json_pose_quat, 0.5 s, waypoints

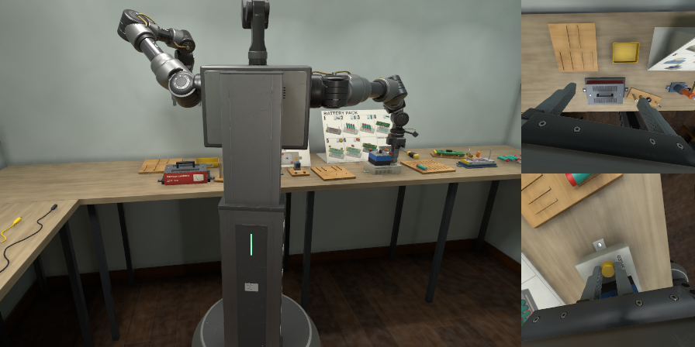R 534 -650 865, 0 0 -100, -99 -10 0, 23. L 455 378 1138, 0 0 -100, 0 -100 0, 110. Base. Camera -1122 -106 1356, 94 8 -34, 8 -100 0
{"right": {"position": [0.534, -0.650, 0.865], "rotation": [0.002, 0.742, -0.671, -0.001], "gripper": 0.023}, "left": {"position": [0.455, 0.378, 1.138], "rotation": [0.000, 1.000, 0.000, 0.000], "gripper": 0.110}, "base": [0.000, 0.000, 0.000]}

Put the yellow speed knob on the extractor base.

{"right": {"position": [0.534, -0.650, 0.864], "gripper": 0.035}, "left": {"position": [0.456, 0.378, 1.138]}}
